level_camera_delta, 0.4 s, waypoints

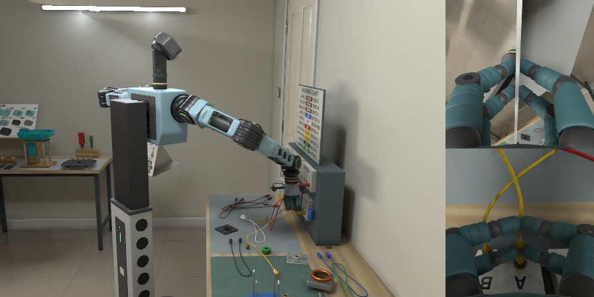R 306 624 1628, 6 100 0, -3 1 100, 0, tips 19 -6 109, 19 7 109, -19 9 109, -19 -10 109. L -432 353 2304, -20 97 -15, 78 25 58, 0, tips 19 4 129, 19 -9 129, -19 -9 130, -19 3 129. Base. Camera 713, 0 21 98, 100 -1 0

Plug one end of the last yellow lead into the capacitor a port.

R514500501500500500501t500506496i500491494m500491494r500508494 L500499500500500500500t500482489i499532476m499538468r500466471 B501501500
